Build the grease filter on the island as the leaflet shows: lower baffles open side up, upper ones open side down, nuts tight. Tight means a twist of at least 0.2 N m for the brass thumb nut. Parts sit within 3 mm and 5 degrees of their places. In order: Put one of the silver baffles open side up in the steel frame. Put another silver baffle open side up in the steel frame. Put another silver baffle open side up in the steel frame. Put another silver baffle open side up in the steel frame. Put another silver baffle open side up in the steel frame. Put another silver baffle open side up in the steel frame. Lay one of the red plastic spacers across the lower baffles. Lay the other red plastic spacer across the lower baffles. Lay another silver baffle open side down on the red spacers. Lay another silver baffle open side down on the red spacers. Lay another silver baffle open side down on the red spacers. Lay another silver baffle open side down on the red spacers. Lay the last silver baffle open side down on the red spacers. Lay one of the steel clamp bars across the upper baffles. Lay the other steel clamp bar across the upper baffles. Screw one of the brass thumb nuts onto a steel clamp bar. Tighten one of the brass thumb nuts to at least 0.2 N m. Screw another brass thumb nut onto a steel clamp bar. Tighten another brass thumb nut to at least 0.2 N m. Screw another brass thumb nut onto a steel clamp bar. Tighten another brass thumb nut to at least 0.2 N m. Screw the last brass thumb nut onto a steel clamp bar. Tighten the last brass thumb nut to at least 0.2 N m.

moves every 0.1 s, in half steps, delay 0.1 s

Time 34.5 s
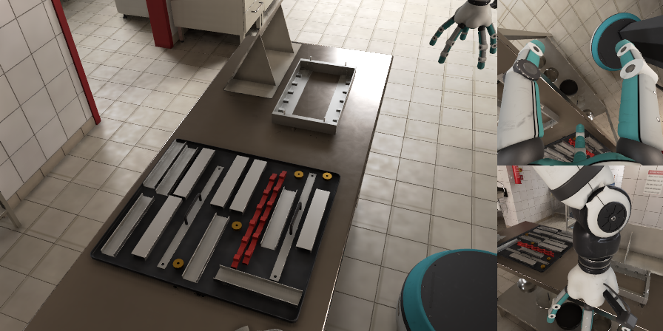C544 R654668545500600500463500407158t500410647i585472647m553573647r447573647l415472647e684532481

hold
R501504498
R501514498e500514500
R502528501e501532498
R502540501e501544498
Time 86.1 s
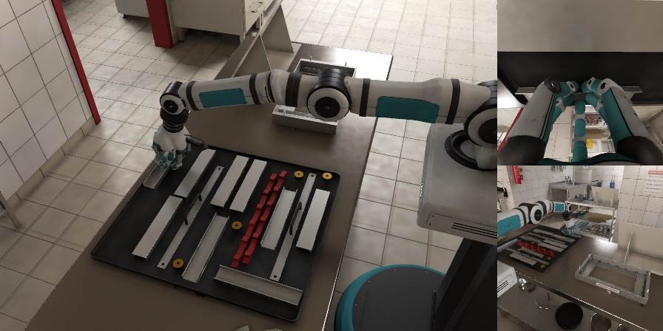C544 R428724493476597507406479473020t500482647i517494647m510515647r489515646l483494647e541647463

R513500498499500497500
R516500495498500495500
R520500492497500492500
R524500492497500492500
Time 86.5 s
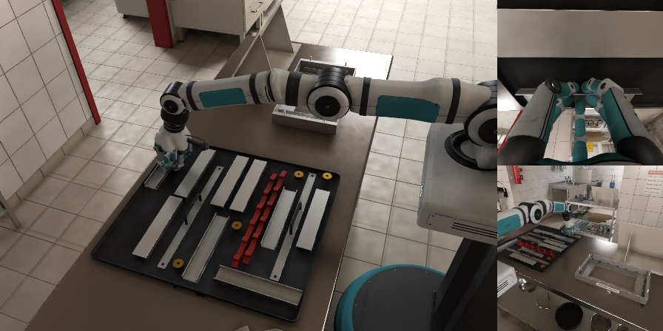C544 R430724493479598506406481473020t500483646i517494647m510515647r489515646l483494647e541646463

R527500492497500489500i501500500
R527498492497500489500
R527500492497500489500
R526498493497500489500
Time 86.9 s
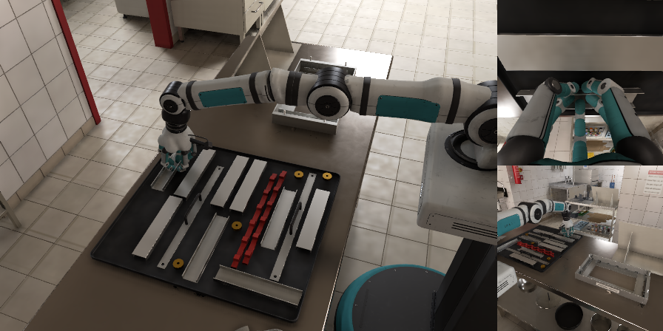C544 R436724491488599504404489473020t500483646i517494647m510515647r489515646l483494647e541645463

R521498495497500492500
R513498498
R510498498
R507498499
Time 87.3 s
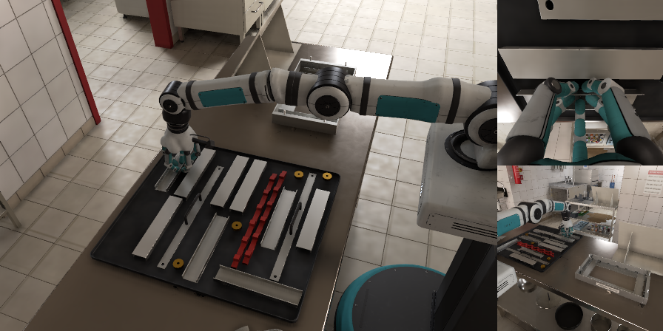C544 R438724490491600503404492473020t500482647i517494647m510515647r489515646l483495647e541644462

Rt500502500i498501500m499498500r501499500l502500500
Rt500505500i495502500m497496500r503497500l505501500
Rt500506500m497496500
Rt500506500i495502500m497495500r503496500l505502500
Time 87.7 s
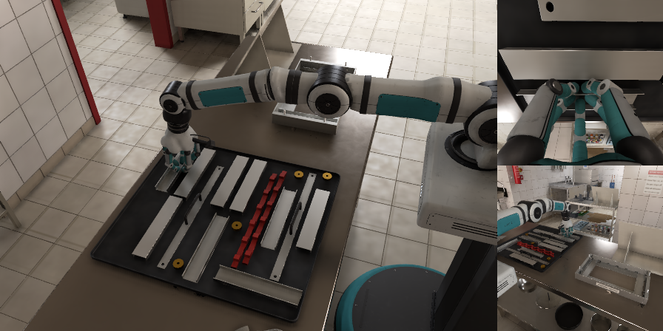C544 R438724490491600503404492473014t500486647i514495647m509512647r491513646l486496647e541644462

Rt500501499i494502499m497495499r502496500l506502499
Rt500500499i499500499m497495499r502496500
Rm496494499r503496500l507501499
Rm496494501r503495500l507501501
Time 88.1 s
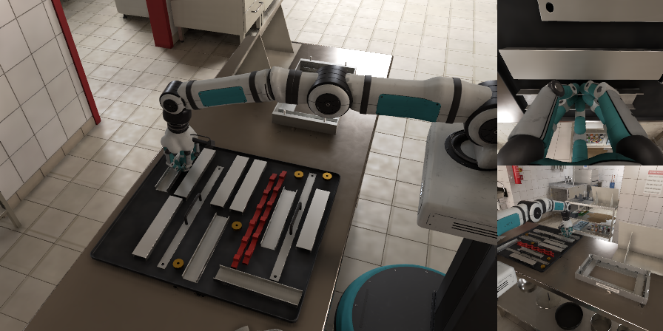C544 R438724490491600503404492473010t500486647i513495647m507510648r493510647l488497647e541644462

Rm495493501r504494500l508502501
Rr505493501l508502500
Rt500506497i493503496m494492493r506492494l509503493
Rt500510495i487505493m491488488r509487488l514505488
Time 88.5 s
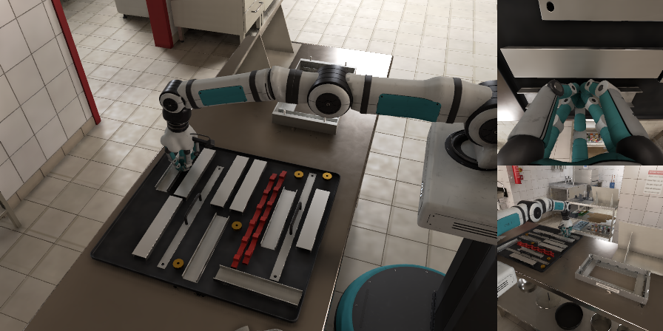C544 R438723490491600503404492473007t500485647i513495647m505506651r493509652l492497651e541644462

Rt500512493i483506490m489485484r512484483l517506485
Rt500511494i486506491m490486487r511485486
Ri487506492l516504489
Rm491487490l515504490
hold
R504498500
R504492500
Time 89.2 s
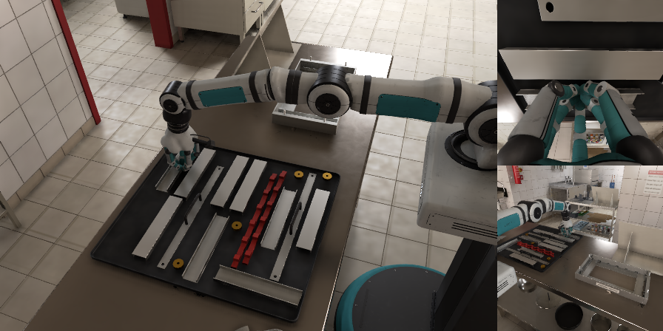C544 R438724490491600503404492473005t500488646i511495645m504506647r493509648l493498647e541644462

R504480500
R504458500500500500500
R505442503t500507497i492505495m494491494r508488492l511502494
R511434506500502500500t500507496i491506494m494490493r509488491l511502493
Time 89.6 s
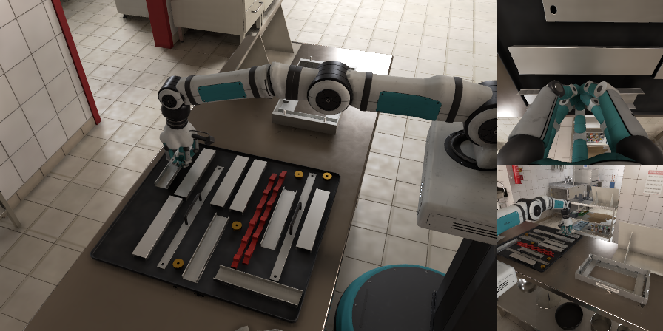C544 R438719490492600503404493473005t500488646i511495646m504506647r493509648l493498647e541641462

R515434510500504500500t500509495i490506493m493489492r510486490l513502492
R529444522500510500500i488507493m492487491r511485489l514503491
R545462535498516499500t500510494i487507492m492487490r511484488l515503491
R562476550497522501500
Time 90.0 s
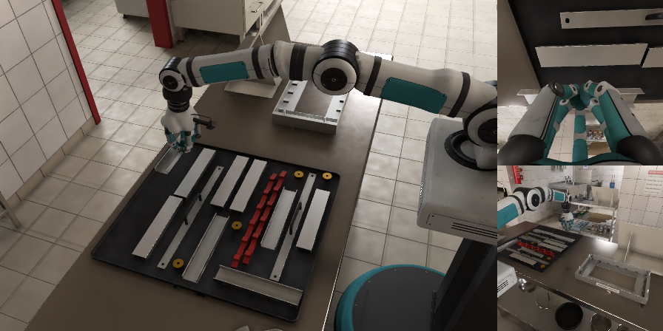C544 R443706494492600503402493480005t500488646i511495646m504506647r493509648l493498647e545624464

R574490561499526502500
R582496568500528500500
R585496571500530500500
R585496571498532499500
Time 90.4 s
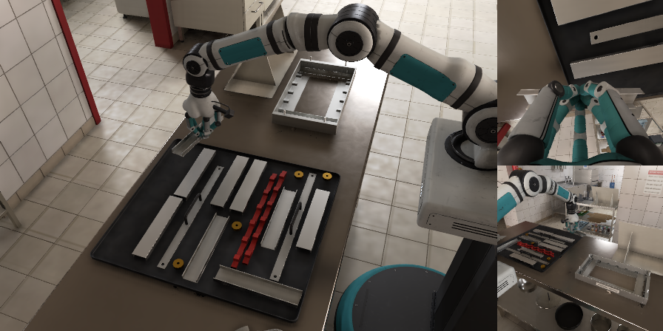C544 R460705508492600504400492501005t500488646i511496646m504506647r493509648l493498647e554607470

R585496571497532501500
R585498571499530502500i487508491m492487491l514502491
R586498572500530500500
R585498571500532500500
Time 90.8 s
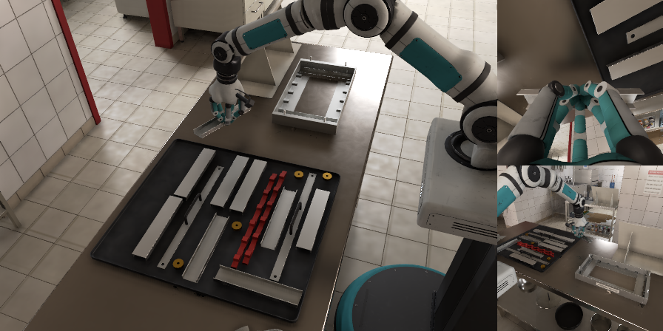C544 R475705522492600505403491521005t500488646i511496646m504506647r493509648l493498647e561600474

R585498571500532500500
R585496571500530500500
R585496571500530500500
R585498571500532500500
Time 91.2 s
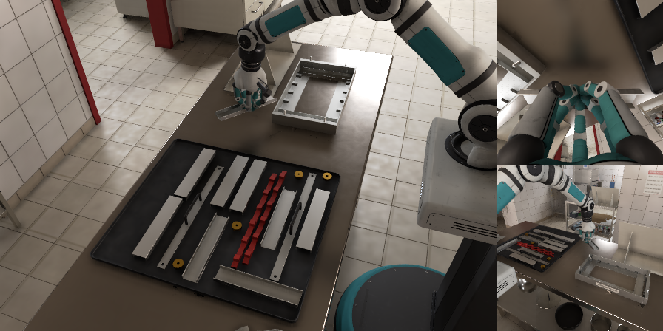C544 R493705538492600506410491543005t500488646i511496645m504506647r493509648l493498647e569594480

R583498570500532500500
R583498570500532500500
R584498569500530500500
R586498569500530500500
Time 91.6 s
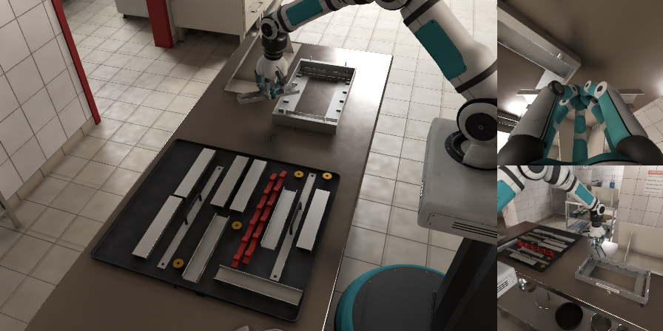C544 R513705555494600507425491565005t500488646i511496645m504506647r493509648l493498647e579591488

R585496571502532501500t499510494i487509491m493487491l514501492
R583498570502532501500
R584498569502530501500
R584498569500530500500
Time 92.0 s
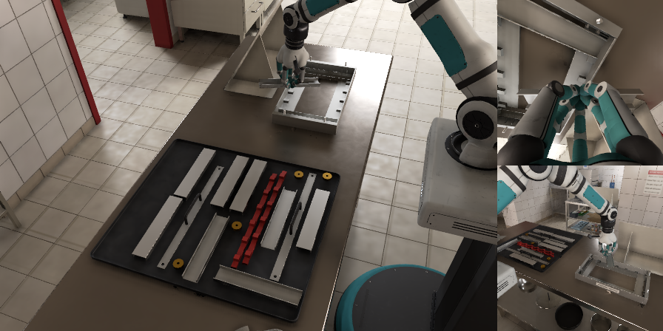C544 R531705571495599509442490581005t500488645i511496645m504506647r493509648l493498647e586591495

R583498570500532500500
R581498569502530501500t499511494l513501492
R578498566502528501500
R568498556502526501500
